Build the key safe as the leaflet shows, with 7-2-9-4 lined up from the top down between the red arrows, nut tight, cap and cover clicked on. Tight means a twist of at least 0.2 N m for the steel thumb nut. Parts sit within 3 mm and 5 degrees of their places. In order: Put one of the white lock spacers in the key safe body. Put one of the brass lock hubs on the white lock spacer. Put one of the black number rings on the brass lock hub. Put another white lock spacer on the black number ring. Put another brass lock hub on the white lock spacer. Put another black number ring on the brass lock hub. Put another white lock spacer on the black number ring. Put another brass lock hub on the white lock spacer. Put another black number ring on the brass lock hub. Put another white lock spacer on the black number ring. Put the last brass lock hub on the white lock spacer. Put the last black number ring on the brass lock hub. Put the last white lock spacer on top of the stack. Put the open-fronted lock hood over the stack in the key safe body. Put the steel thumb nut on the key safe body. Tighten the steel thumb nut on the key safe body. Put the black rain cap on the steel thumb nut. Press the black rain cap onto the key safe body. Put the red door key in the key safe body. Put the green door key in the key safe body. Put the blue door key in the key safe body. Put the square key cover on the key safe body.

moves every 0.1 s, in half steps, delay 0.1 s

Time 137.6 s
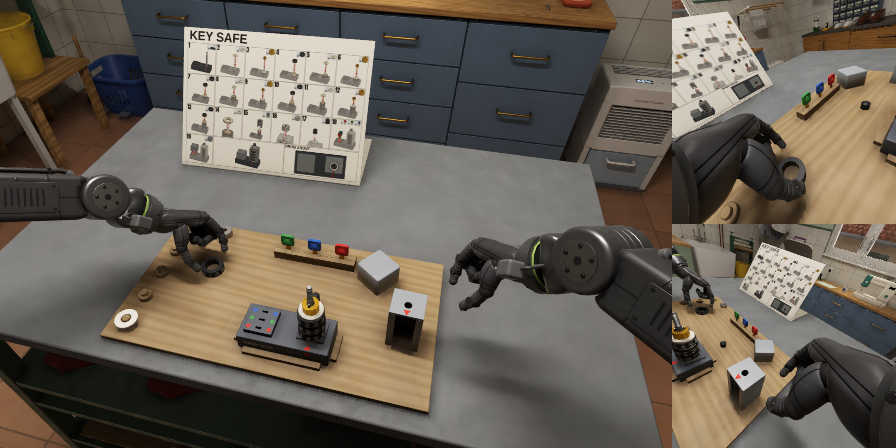C543 R544624351460591493485500599019t512518604i513561605m505537562r492534555l482533550e584573259 L443648389536589472439500421032t512491604i512431605m505463562r492467556l482467550e363578338

R518500498
R508500497
hold
hold
hold
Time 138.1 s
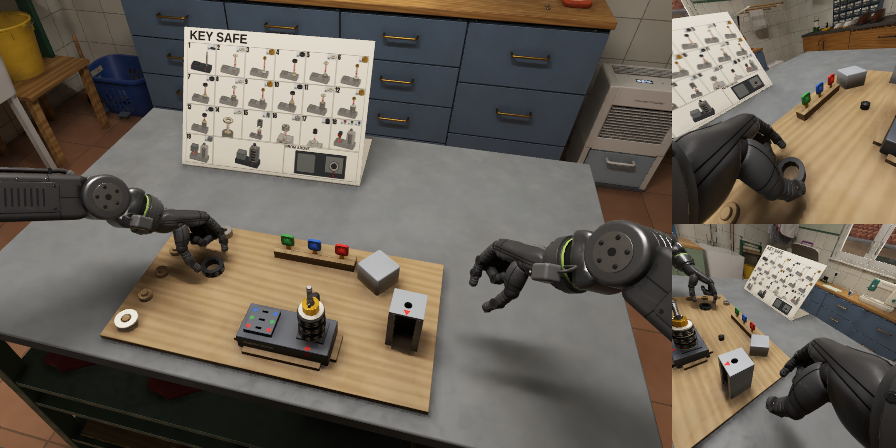C543 R548625351460591493481500598019t512518604i513561605m505537562r492533556l482533550e584574258 L443648389536589472439500421032t512491604i512431605m505463562r492467556l482467550e363577338

R498498498
hold
R496498498 L496498498
R494498499
hold
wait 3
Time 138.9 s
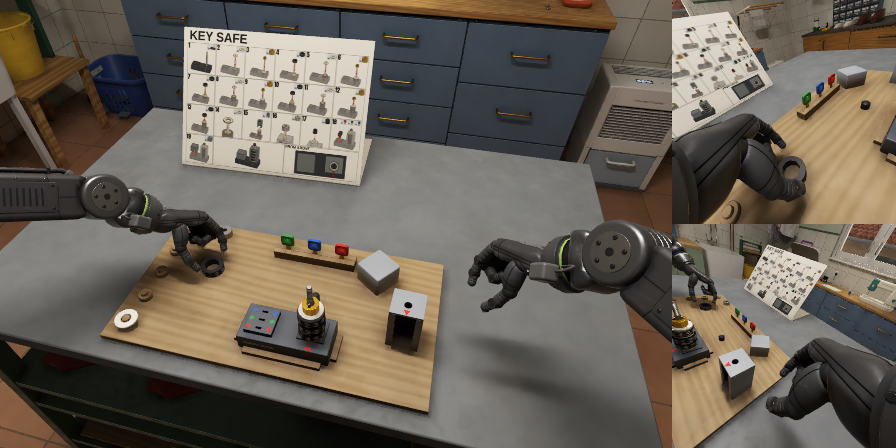C543 R548625351460591493481500598019t512518604i513561605m505537562r492533556l482533550e584574259 L443648389536589472439500421032t512491604i512431605m505463562r492467556l482467550e363578338

L498504498500502500500
L498510498500504500500
L498520498500506500500
L498526498
L498524498
L498518498
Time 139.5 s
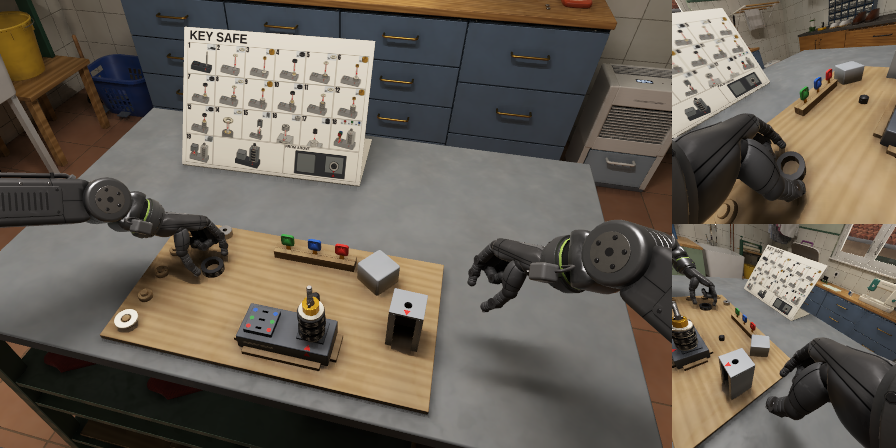C543 R548625351460591493481500598019t512518604i513561605m505537562r492533556l482533550e584574259 L443652389535589471437500423032t512491604i512431605m505463562r492467556l482467550e364581338

L498510498
L500504498
hold
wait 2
Lt500494500i500506500
Lt500489500i500511500
